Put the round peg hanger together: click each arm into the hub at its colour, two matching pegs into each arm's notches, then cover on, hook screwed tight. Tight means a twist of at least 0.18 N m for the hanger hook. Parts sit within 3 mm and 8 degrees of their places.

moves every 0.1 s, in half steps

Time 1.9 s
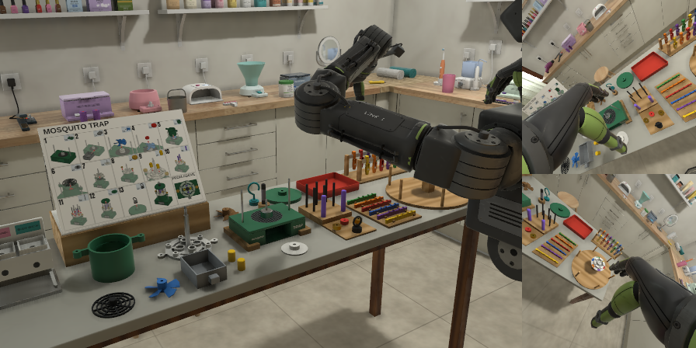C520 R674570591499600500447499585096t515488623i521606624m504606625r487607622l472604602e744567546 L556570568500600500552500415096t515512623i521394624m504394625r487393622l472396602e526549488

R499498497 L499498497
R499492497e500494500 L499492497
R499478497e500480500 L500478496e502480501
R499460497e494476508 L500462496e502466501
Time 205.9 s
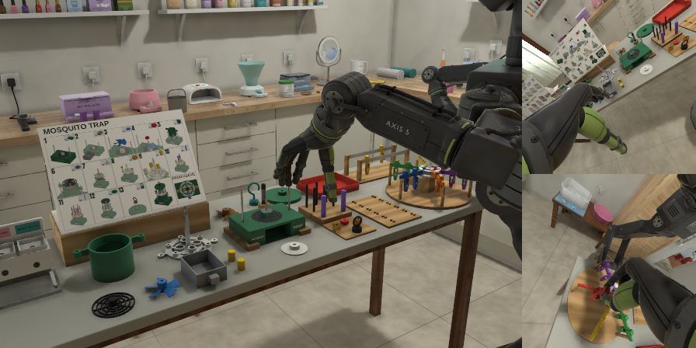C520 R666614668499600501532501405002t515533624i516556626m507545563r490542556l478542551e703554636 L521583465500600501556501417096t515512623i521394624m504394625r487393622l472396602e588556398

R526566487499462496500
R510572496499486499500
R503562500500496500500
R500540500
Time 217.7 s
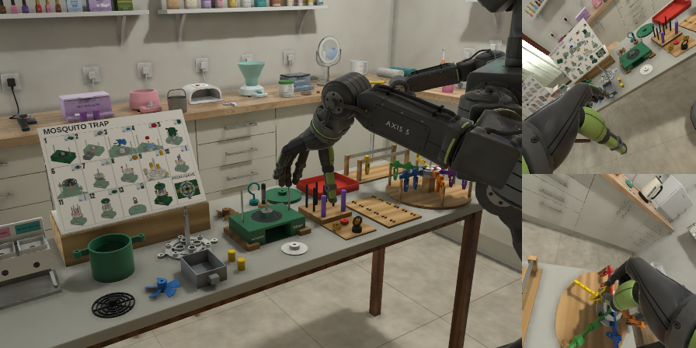C520 R643619670500600501600500501002t515535624i516558625m507545563r490542556l478542551e684550642 L521583465500600501556501417096t515512623i521394624m504394625r487393622l472396602e588555398

R508576488497514500500
R502562496497504500500
R500540500
R500520500
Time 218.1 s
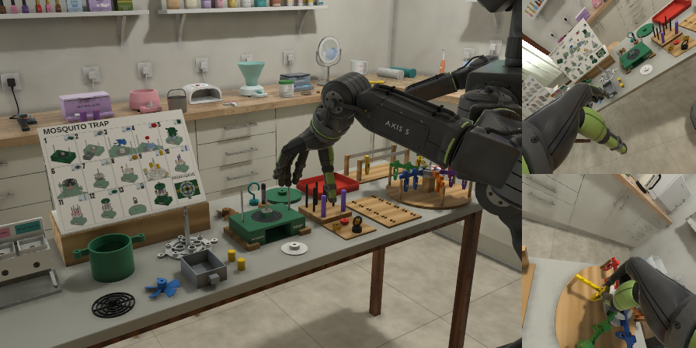C520 R643631669500600500600500498002t515535624i516558625m507545563r490542556l478542551e681554643 L520583465500600501556501417096t515512623i521394624m504394625r487393622l472396602e588555398

hold
hold
R501498499
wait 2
R504500499500500497500
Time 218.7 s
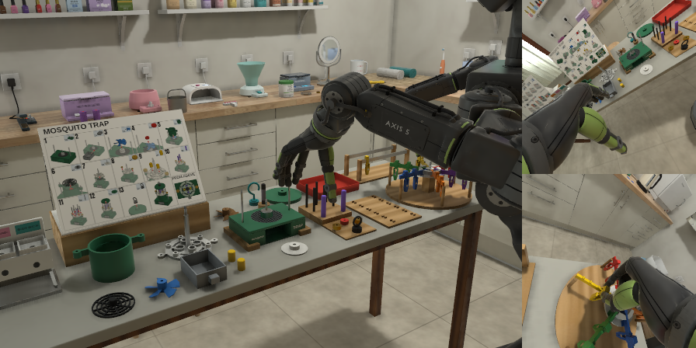C520 R643631669500600500600500498002t515535624i516558625m507545563r490542556l478542551e681555643 L520583465500600501556501417096t515512623i521394624m504394625r487393622l472396602e588555398

R509502498
R510506496499502496500
R510510496
R507514499e496498501
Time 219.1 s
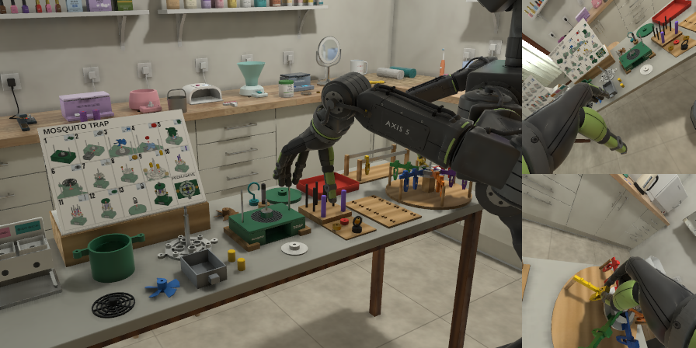C520 R645633668503600500600497497002t515535624i516558625m507545563r490542556l478542551e681555643 L520583465500600501556501417096t515512623i521394624m504394625r487393622l472396602e588555398

R503516500501500499500
R500514500
R501512499
hold
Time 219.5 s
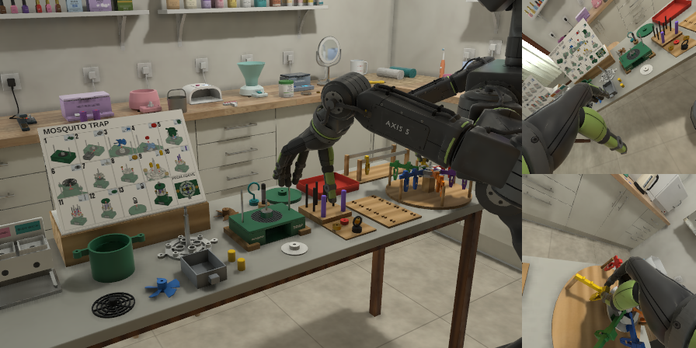C520 R645636668504600500600496497002t515535624i516558625m507545563r490542556l478542551e679556643 L520583465500600501556501417096t515512623i521394624m504394625r487393622l472396602e589555398

hold
hold
Rt501505498i500495498
Rt499500500i500499500
Rt500498500i500502500
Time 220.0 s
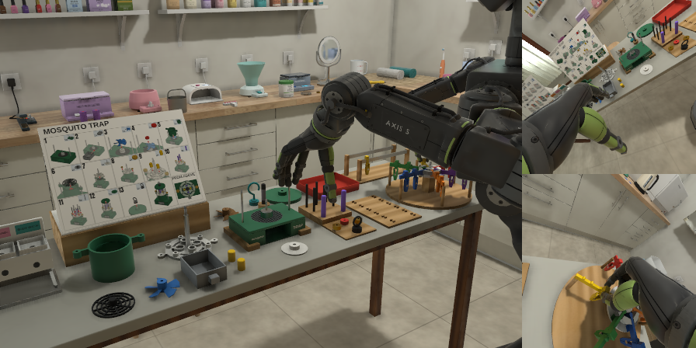C520 R645636668504600500600496497003t515534624i516558625m507545563r490542556l478542551e679556643 L520583465500600501556501417096t515512623i521394624m504394625r487393622l472396602e589555398

Rt500496500i500504500
Rt500496500i500505500
Rm500500501
Ri499503500m500501504r500498503l500499501
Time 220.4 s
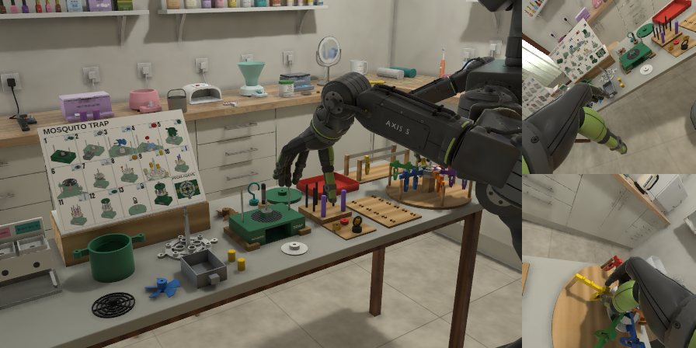C520 R645636668503600500600497497010t515530624i516563626m507545563r490542556l478542551e679556643 L520583465500600501556501417096t515512623i521394624m504394625r487393622l472396602e589555398

Rt500499500m500500505r500498506l501498505
R500492500m500498507r500499505l500498504
R503478500m500499504r500500503
R513472499500500503500r500500502l501498503
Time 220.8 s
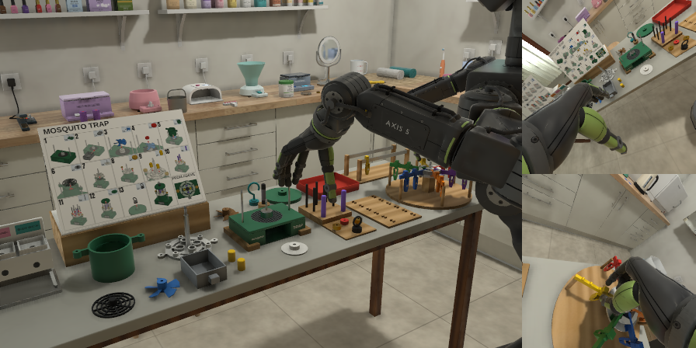C520 R645634668504600500600496497010t515529624i515565625m507544570r490541561l478539555e680555643 L520583465500600501556501417096t515512623i521394624m504394625r487393622l472396602e589555398

R528480499500500508500t500499501m499500502r500500502l501499503
R533494498500500508500r500500502
R521508500m500500502r500500502
R507516502m500500502r500500502l500500501
